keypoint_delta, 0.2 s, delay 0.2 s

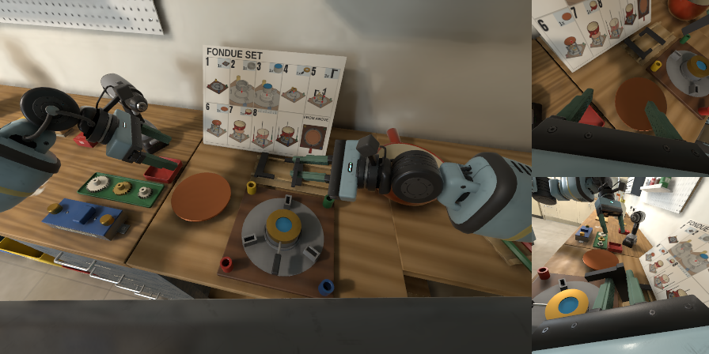R 69 331 298, -89 28 35, 20 -46 87, 21. L -243 356 373, 60 75 28, 40 2 -92, 92. Base. Camera 493, 0 77 63, 100 0 0

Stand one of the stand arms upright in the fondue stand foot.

R499518508499502482497528474 L500500500 B500500500
